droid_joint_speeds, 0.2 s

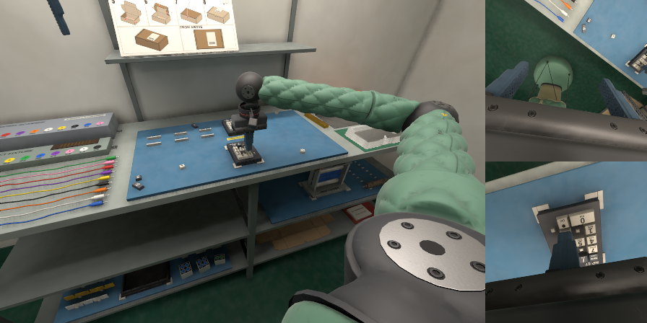R joints 73 81 -67 123 91 -97 -117, 590 -470 64, 0 0 -100, 36 93 0, 0. L joints 125 25 -88 97 -57 102 -104, 641 -27 436, 0 0 -100, 0 -100 0, 110. Torso joints 487. Base. Camera 127 -60 461, 62 -51 -60, -64 -77 0

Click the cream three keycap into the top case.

[-0.06, 0.01, -0.03, 0.00, -0.05, 0.07, -0.01, 1.00, 0.00, 0.00, 0.00, 0.00, 0.00, 0.00, 0.00, 0.00, 0.000, 0.000, 0.000, 0.00]
